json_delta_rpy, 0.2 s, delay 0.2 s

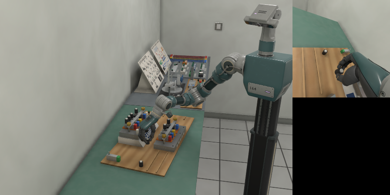R 474 -425 102, 0 0 -100, 92 -39 0, 15, tips 15 31 124, 24 61 125, 6 62 125, -10 41 57, -21 41 52. Base. Camera 1581 572 959, -69 -62 -38, -67 74 -1

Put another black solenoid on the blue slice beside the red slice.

{"arm": {"position": {"x": -42.9, "y": -6.9, "z": 9.8}, "rotation": {"roll": 0.3, "pitch": 0.1, "yaw": -0.5}, "grip": 0.00, "thumb": {"thumb_x": 0.7, "thumb_y": 2.3, "thumb_z": -0.2}, "middle": {"middle_x": 0.0, "middle_y": -1.3, "middle_z": -0.8}}}
